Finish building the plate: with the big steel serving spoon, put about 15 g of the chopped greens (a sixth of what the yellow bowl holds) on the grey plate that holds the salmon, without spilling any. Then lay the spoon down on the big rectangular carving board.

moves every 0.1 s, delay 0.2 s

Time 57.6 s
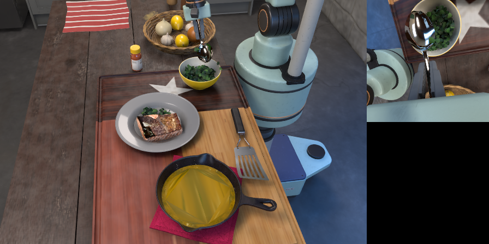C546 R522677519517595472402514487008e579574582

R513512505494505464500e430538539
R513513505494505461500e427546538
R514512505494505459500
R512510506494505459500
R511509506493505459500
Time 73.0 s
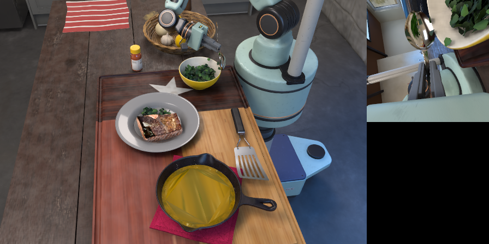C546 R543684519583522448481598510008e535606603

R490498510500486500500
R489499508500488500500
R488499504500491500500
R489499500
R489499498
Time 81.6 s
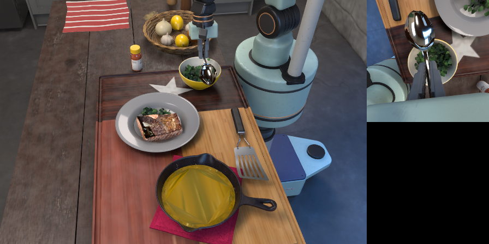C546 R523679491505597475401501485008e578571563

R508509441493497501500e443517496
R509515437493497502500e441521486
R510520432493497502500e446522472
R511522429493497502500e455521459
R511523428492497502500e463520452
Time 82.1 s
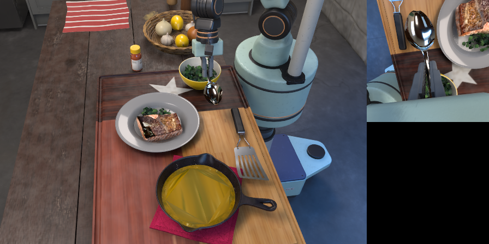C546 R525682468504594467402497481008e559576562

R510524431491497502500e469520450
R509528441489497501500e472521458
R506532455486498500500e471523470
R504535472484499498500e470524484
R501536487484499497500
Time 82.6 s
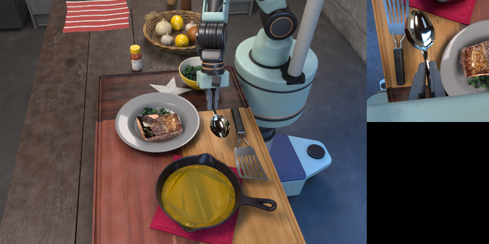C546 R528692440503590457403493477008e542585545

R500532496486500497500
R500527500490500498500
R500519502
R501513501
R500507501
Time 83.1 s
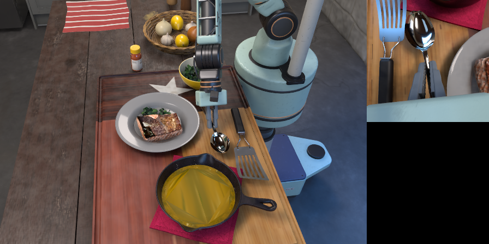C546 R528706435506580441403491478008e531594541

hold
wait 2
R500498501500500500516
R500497502
R500496502
hold
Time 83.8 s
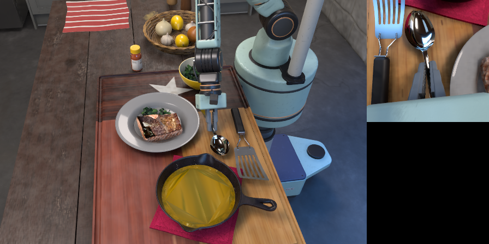C546 R528708435506580440403491478008e529595540

hold
hold
R500496501
R500491502
R500481503501500500500
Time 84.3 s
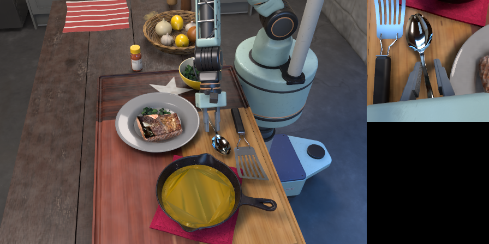C546 R528707436506580440403491478024e529595541

R500473504502500500540
R499465506506500501540
R499461507511500501540
R499458509516500502540
R499457509520499503535
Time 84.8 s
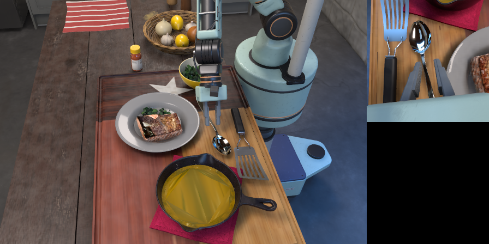C546 R528700437506581442403491478026e532592546

R499458510521499503500
R500460510520499503500
R500468508516500502500
R500476506512500502500
R500486504
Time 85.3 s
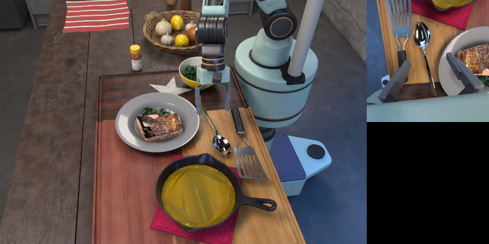C546 R528684441504593464403495475080e543584545

hold
hold
R500499500501500500500
hold
hold
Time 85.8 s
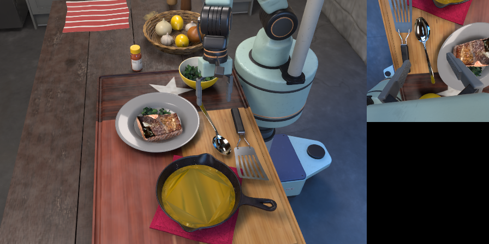C546 R528677443503597474403496475080e547582543

hold
hold
hold
hold
hold
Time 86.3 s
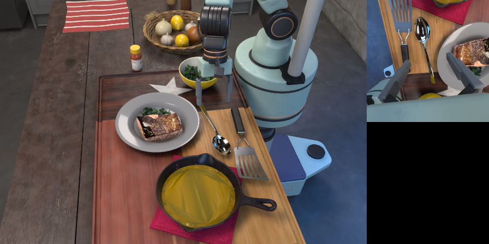C546 R528677442503597475403496475080e547583542

hold
hold
hold
hold
hold
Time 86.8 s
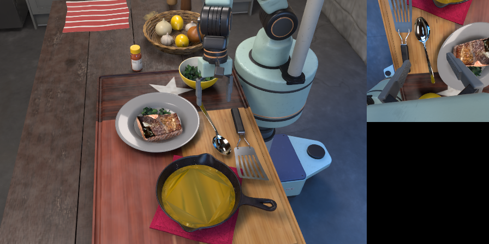C546 R528677442503597475403496475080e547583542

done
